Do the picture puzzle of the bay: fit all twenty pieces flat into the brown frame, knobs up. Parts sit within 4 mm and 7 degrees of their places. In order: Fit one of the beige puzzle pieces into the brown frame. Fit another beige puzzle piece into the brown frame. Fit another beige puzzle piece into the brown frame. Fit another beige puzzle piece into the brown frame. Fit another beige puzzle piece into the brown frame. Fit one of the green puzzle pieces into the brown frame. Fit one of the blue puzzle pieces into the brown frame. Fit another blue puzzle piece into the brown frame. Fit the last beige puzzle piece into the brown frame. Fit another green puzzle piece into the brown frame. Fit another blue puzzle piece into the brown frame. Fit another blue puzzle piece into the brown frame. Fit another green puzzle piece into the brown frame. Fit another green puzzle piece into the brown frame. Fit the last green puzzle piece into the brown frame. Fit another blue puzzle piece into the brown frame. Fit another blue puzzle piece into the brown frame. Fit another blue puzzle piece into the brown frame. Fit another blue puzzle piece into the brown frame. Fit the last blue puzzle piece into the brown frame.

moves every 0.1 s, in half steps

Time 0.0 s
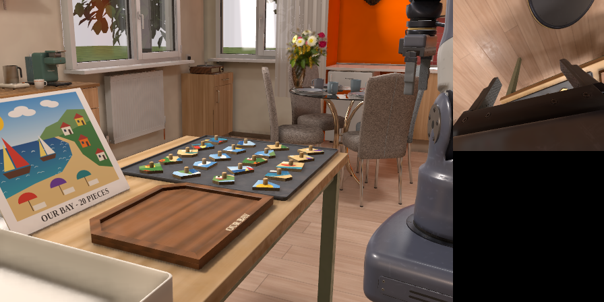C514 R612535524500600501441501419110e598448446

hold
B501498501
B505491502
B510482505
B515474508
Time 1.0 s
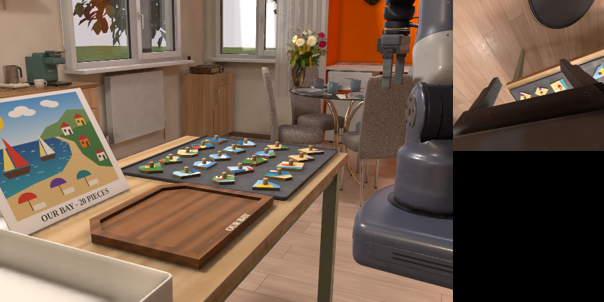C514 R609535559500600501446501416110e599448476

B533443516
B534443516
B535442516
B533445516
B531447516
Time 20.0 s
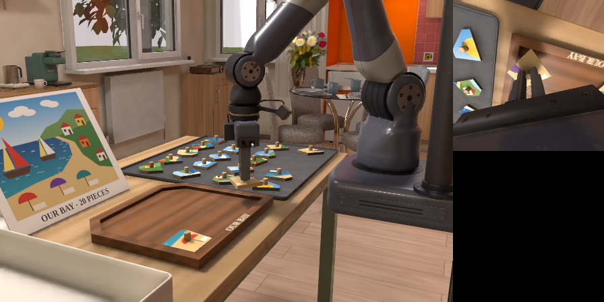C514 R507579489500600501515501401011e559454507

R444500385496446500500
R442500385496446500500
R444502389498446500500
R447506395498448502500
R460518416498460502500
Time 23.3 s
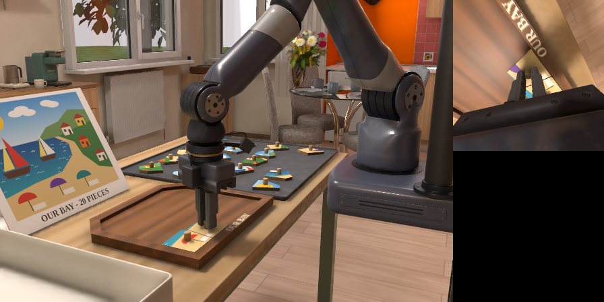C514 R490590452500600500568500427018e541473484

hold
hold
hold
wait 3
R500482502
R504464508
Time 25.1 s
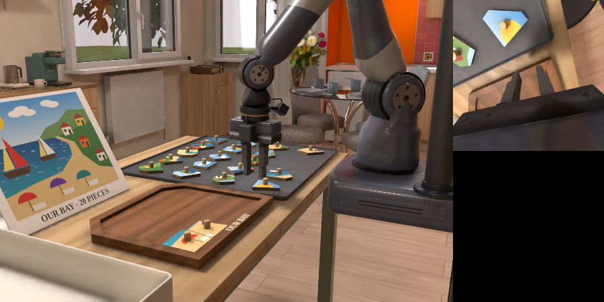C514 R515582504500600499582500443030e561453513

R558500621502486500500
R556498619502486500500
R558498617502486500500
R558500619502486500500
R556500619502486500500
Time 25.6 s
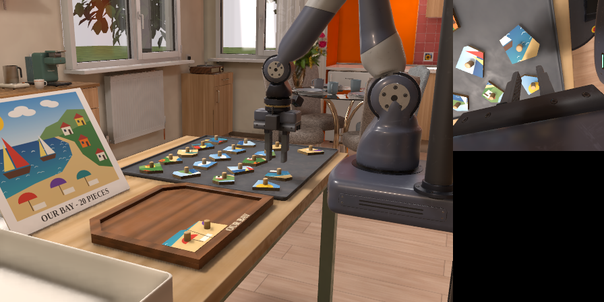C514 R532582540499600499590500456030e571449526

R558500621502486498500
R558500619502486498500
R556500619502486500500
R556500621502486500500
R556500621502486498500
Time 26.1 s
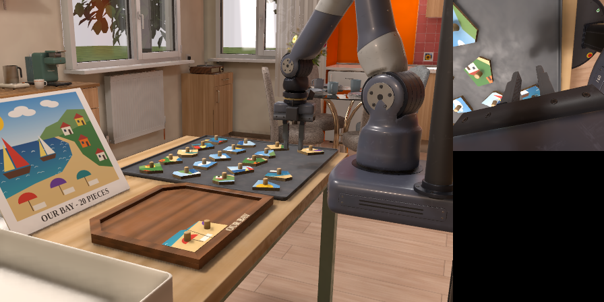C514 R548582573499600499595501468030e577450539

R558500621502486498500
R558500621502486498500
R556500621502486498500
R554502617502486500500
R545508596500490500500
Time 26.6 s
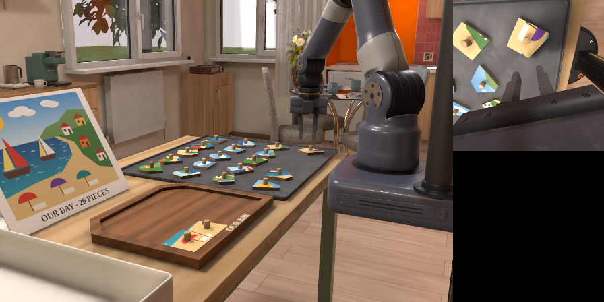C514 R564582604499600499598501480030e581455556

R536516578500492498500
R522524547502494498500
R511524521
R504514508
R500506504
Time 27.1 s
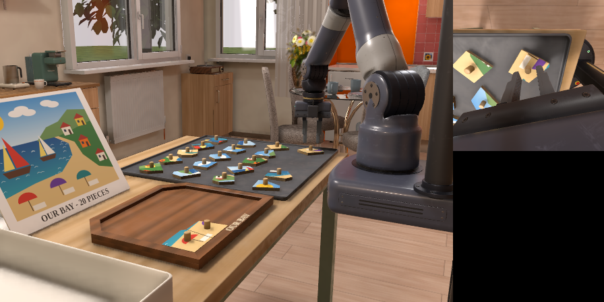C514 R568587613500600500599500484030e582460566

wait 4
R500498498
hold
R500500498
hold
hold
hold
R500506498
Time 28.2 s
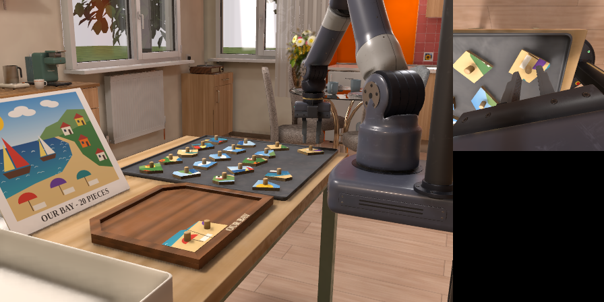C514 R568587613500600500599500483030e582460566

R500512498
R500518500
R500518500
R500514500
R500508500
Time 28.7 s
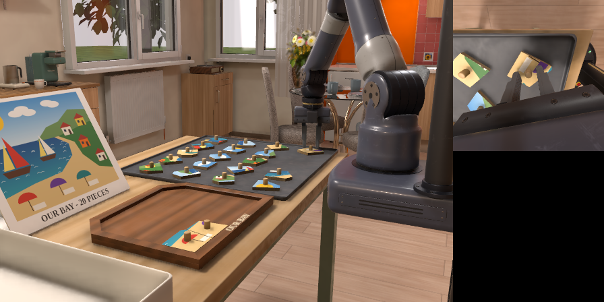C514 R568591613500600500599500483030e581462569

R500504500
hold
hold
R500500498500500500470
hold
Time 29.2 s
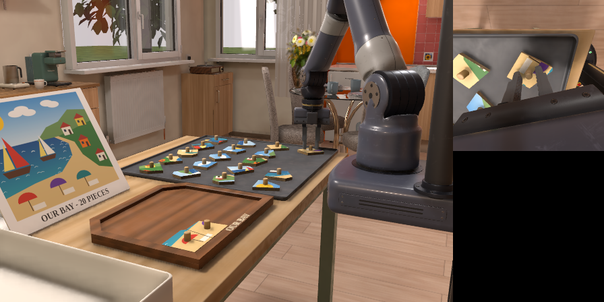C514 R568592613500600500599500483027e581462569

hold
hold
hold
hold
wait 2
R502482500
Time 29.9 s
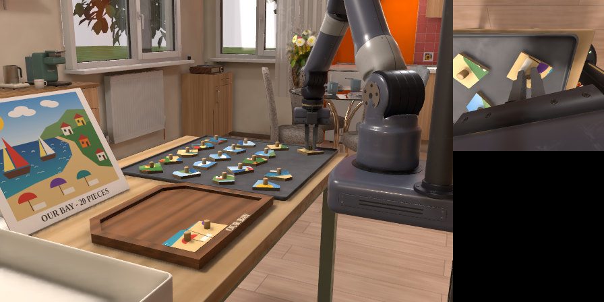C514 R568592613500600500599500483011e581462569

R500464496500502500500
R489448477500510500500
R478442455500522500500
R464454424500538500500
R451476399498550500500
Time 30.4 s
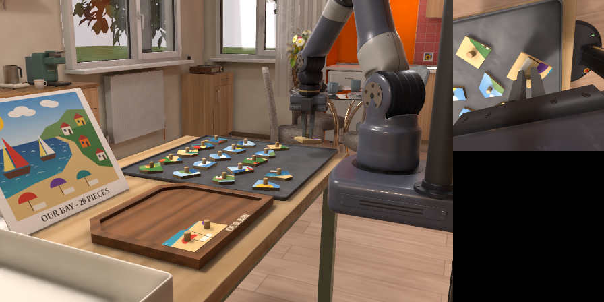C514 R561579600500600500592500462011e582454555

R446492387498556500500
R446498387500556500500
R446500387500556500500
R446500385498556500500
R446500387498556502500
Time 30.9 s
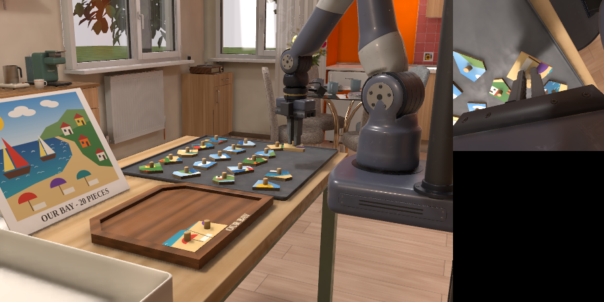C514 R546579569501600500560500420011e579449538

R444500387500558502500
R446500387500558500500
R446500389498556500500
R446500389498556502500
R446500387498556502500
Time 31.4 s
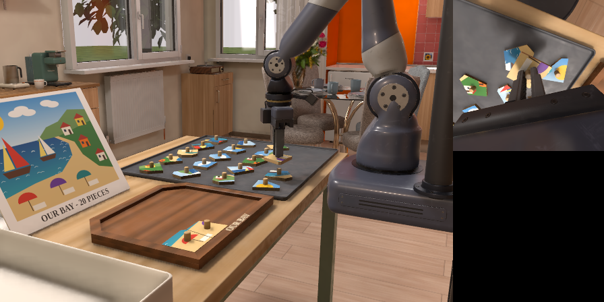C514 R531579538500600501510501400011e574448526

R444500387498556502500
R444500389498556502500
R444500389498556500500
R444500387498558500500
R444500387498558500500
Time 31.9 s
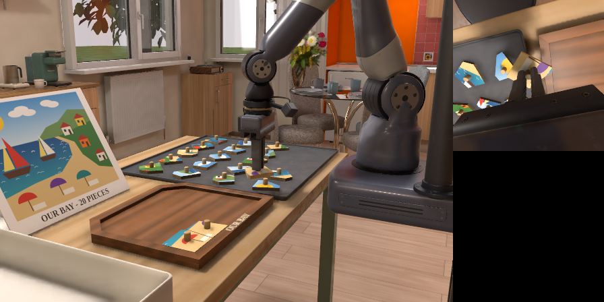C514 R516579506500600501457501410011e565451515

R444500387498556502500
R444502387500556502500
R444502389500556500500
R445502391498556500500
R449504397498552502500
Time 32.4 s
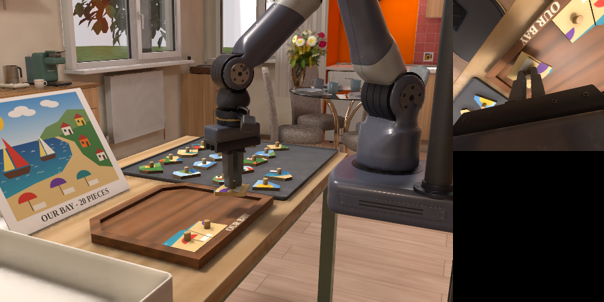C514 R501579476500600501417501444011e554458501

R458518418500542502500
R469530440498530500500
R483534471498514500500
R496528492
R502516500
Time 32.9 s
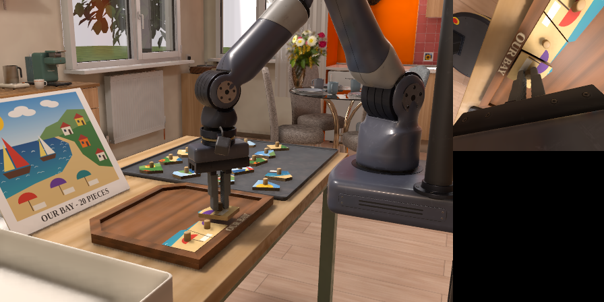C514 R495586465500600500408500460011e546465492

R502504502
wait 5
R502498502
hold
hold
hold
R502502502500502502500
R502504500
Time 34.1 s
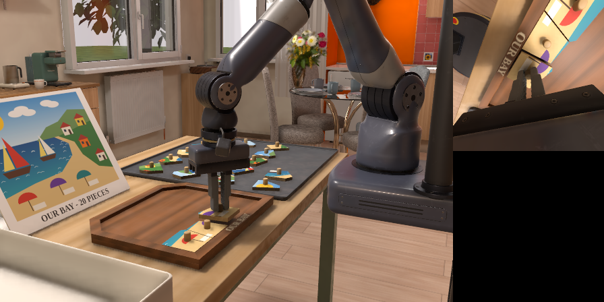C514 R495587465500600500408500461011e546466492

R500506500
R500508500
R502508500
R502508500
R502508498
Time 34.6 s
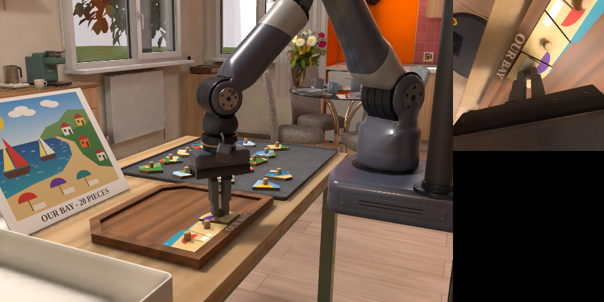C514 R495589465500600500408500461011e545467491

R500504498
R500500498
hold
hold
hold
R502500502500500500519
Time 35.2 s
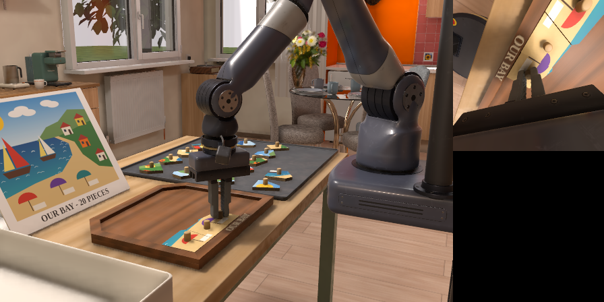C514 R495590464500600500408500461011e544467491

hold
hold
hold
hold
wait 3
R502482500
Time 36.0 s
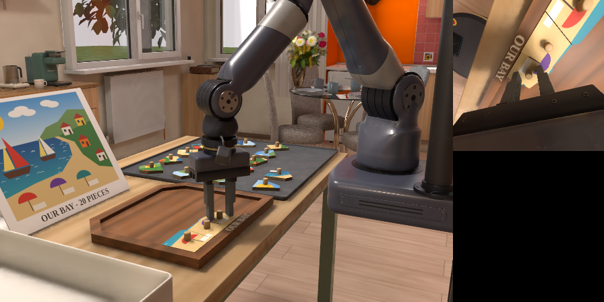C514 R495590464500600500408500461030e544467491

R500466506500498500500
R494460536500488500500
R488464572498478500500
R483476601498470500500
R480492619500464500500
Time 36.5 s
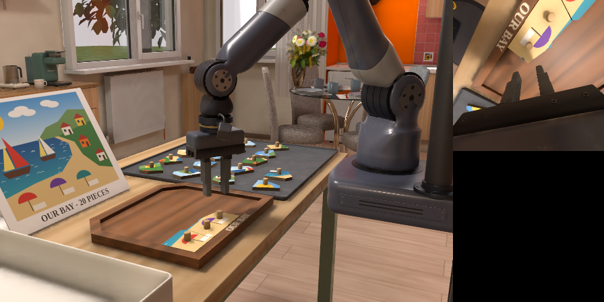C514 R493582478499600499415499448030e548462500

R478500627502460500500
R478500627500460500500
R478498625500462500500
R477498629502460500500
R478500625502460500500
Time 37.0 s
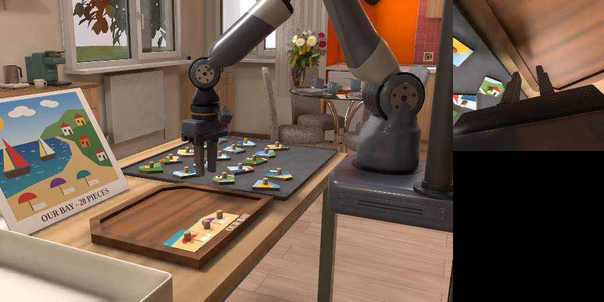C514 R486582513500600499440499420030e545462516

R478500625500462500500
R478498625500462502500
R478500627502460500500
R478500627502460500500
R478500627502460500500
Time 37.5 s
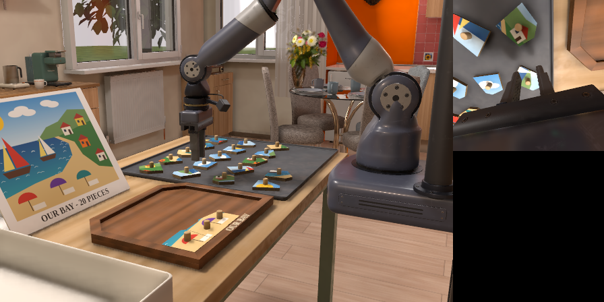C514 R480582548500600499473499404030e540466533

R476498627500460502500
R476500623500462502500
R478500627502462500500
R478500625502460500500
R478498621502462500500
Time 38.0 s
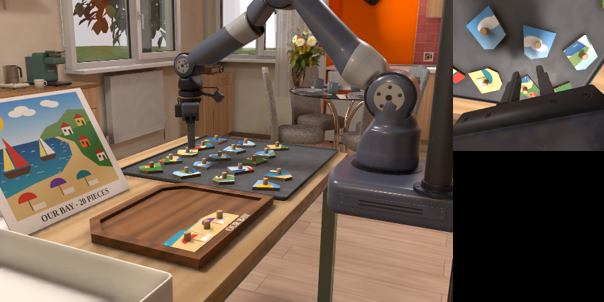C514 R474582579500600499507499400030e536477551

R480500615502464502500
R483506599500468502500
R488512575500476500500
R492518546502486500500
R497520522502494500500
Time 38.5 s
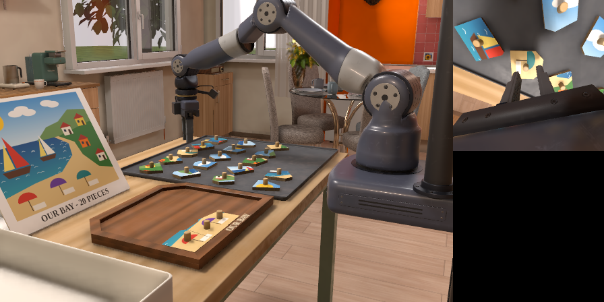C514 R469584607500600499535499406030e532490563

R500512506
hold
hold
hold
hold
R500498496
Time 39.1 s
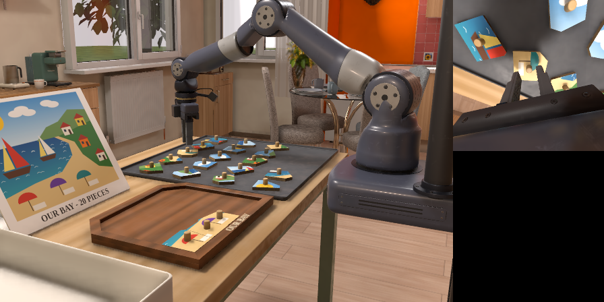C514 R468586607500600500536500407030e531492564

hold
R502498498
hold
hold
R502506500
R502514500
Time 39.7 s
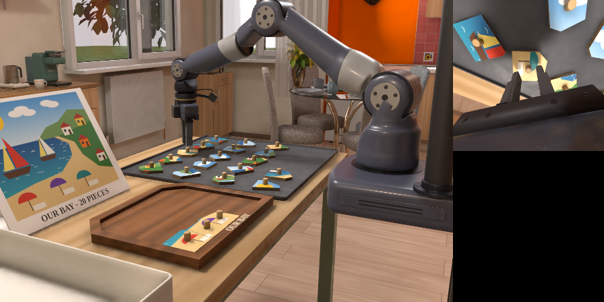C514 R468587607500600500536500407030e531492564

R502520500
R502522500
R502518500
R502510500
hold
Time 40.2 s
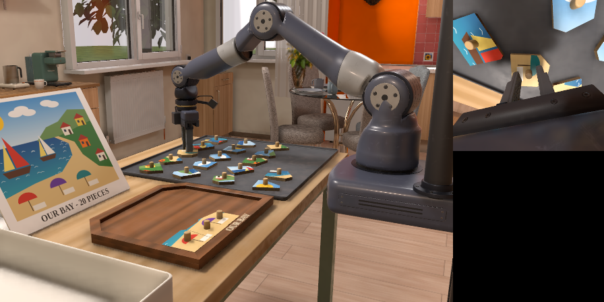C514 R468592607500600500536500407030e530494565

hold
R500498498500500502470
hold
R502498500
hold
hold
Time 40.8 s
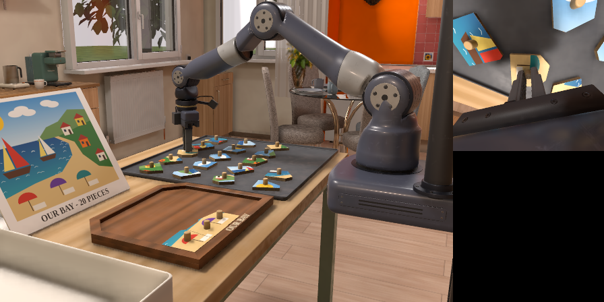C514 R468592607500600500536500407011e530494565

hold
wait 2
R502480500
R502462494500502500500
R510444470500512500500
R517440439500526498500
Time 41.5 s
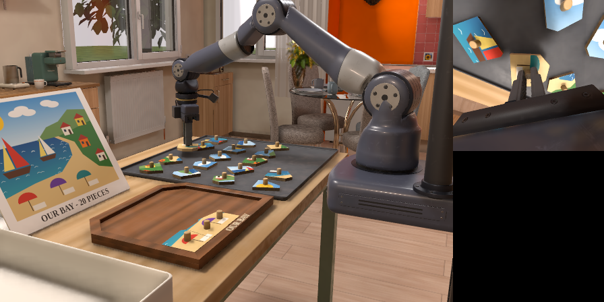C514 R469587606500600500534500406011e532489562

R525454405500542498500
R532478381500554500500
R537492372500560500500
R539498370498562500500
R537500372498560500500
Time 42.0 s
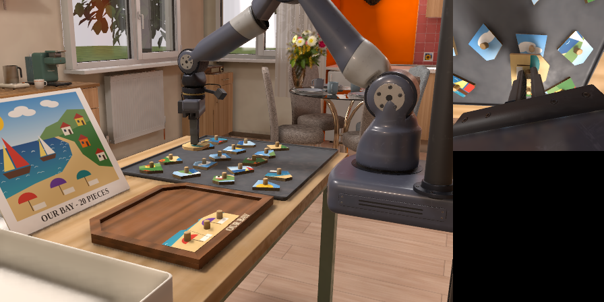C514 R476579577499600501489501401011e540470545

R535498372500558498500
R535498372500560498500
R536498374498560500500
R537498372498560500500
R535498372500560500500
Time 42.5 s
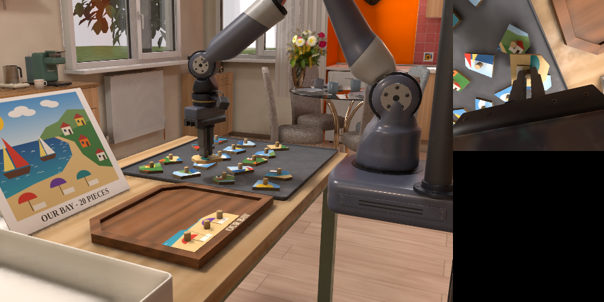C514 R486579538500600500433500426011e546461528

R535498372500562500500
R537498372498562500500
R535498372498560500500
R532498373500558500500
R532500375500558500500
